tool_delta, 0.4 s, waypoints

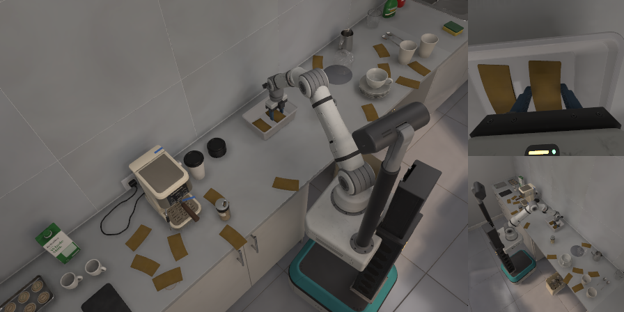R 65 1514 1388, 0 100 -1, 76 1 66, 58. Base. Camera 1534, -8 80 60, 99 11 0

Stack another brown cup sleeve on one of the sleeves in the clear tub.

R500500502500500500515
